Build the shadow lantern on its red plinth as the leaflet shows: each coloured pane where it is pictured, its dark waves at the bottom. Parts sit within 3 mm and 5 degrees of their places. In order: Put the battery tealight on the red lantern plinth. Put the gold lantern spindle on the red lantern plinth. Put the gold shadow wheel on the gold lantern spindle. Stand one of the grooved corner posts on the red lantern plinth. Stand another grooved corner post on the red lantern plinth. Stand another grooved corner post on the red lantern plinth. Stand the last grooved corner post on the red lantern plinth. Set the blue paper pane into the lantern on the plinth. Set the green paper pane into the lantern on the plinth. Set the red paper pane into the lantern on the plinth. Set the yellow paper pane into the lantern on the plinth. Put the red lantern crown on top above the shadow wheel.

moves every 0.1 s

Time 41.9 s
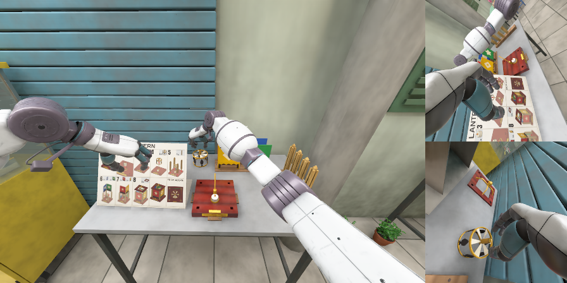C528 R481612441511591539404501527042t521527653i533589655m509589654e557585323 L429578350485591538407500463051t521477653i534407655m509406655e335551245 E500529

hold
hold
R500506501t500504500i500499500m500499500
R500513502t500507500i500495500m500495500
R500522503500500499500t500507500
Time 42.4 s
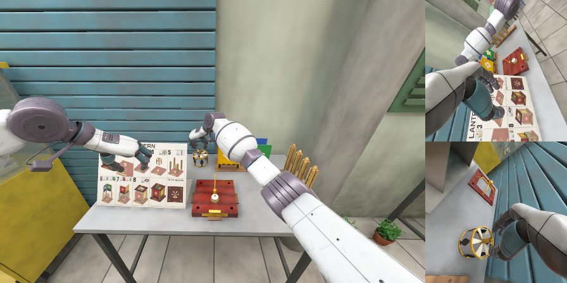C528 R481615442512591539404501527037t521530654i533588655m509588654e556586323 L429578350485591538407500463051t521477653i534407655m509406655e335551245 E500529

R500526504t500506500i500495500m500495500
R500522503t500505500i500495500m500495500
R500515502t500504500i500495500m500495500
R500507501t500505500i500495500m500495500
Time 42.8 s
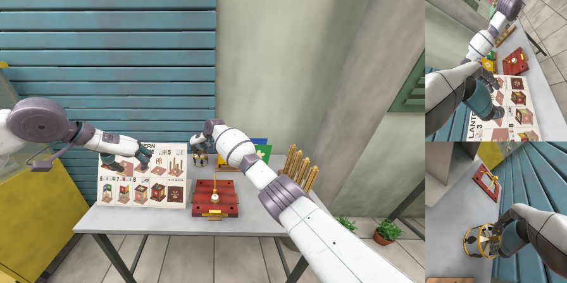C528 R481623443512591539404502527025t521536654i533582655m509582654e555588322 L429578350485591538407500463051t521477653i534407655m509406655e335550244 E500529

Rt500505500i500496500m500495500
Rt500505500i500496500m500495500
Rt500505500i500495500m500495500
Rt500505500i501496500m500495500
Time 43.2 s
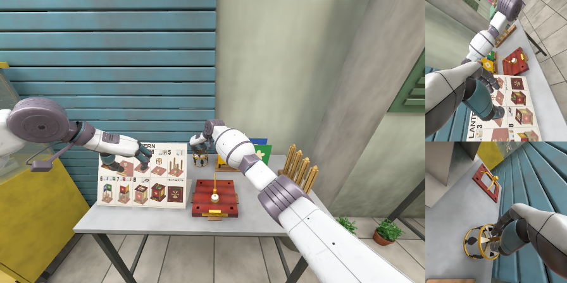C528 R480624443512591540404501527012t521542654i533575654m509575655e555588322 L429578350485591538407500463051t521477653i534407655m509406655e335551245 E500529

Rt500500499i501496500m500495500
Ri500495500m500495500
Rt500502499i499500500m500499499
R501502500t501509499i499500500m500499499
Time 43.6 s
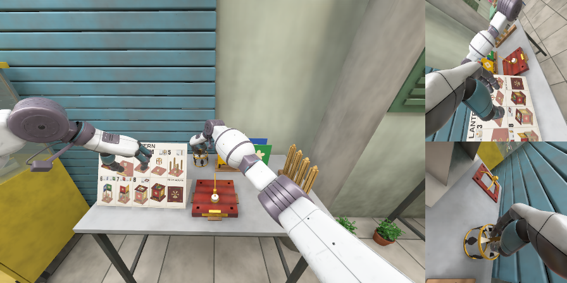C528 R480624443512591539404501527009t521541653i534571655m509571655e555588322 L429578350485591538407500463051t521477653i534407655m509406655e335551245 E500529

Rt501514497i500499499m500498498
Rt501515496i500496499m500495498
Rt501512496i499495498m500494497
Rt501512496i499494498m500493497
hold
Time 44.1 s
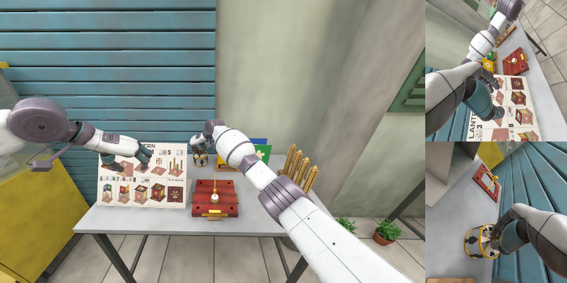C528 R481624443512591539404501527006t522545653i534572654m509572654e555589322 L429578350485591538407500463051t521477653i534407655m509406655e335551245 E500529

R500501500
R500495500
R501488499
R503476493
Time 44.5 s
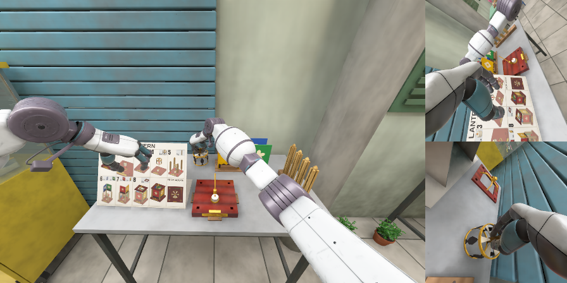C528 R481621442512591539404501527006t522545653i534572654m509572655e555588322 L429578350485591538407500463051t521477653i534407655m509406655e335550244 E500529

R505467485
R508463475499499500500e526500499
R511464467499498500500
R512466462499497500500
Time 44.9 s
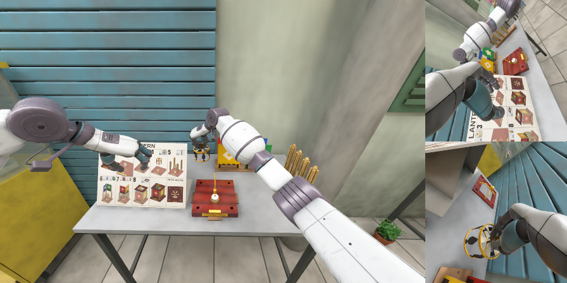C528 R484607433512591540403502526006t522545653i534572654m509572655e566589321 L429578350486591538407501463051t521477653i534407655m509406655e335550245 E500529

R513468460
R513469459499498500500
R513471458499497500500
R514472456
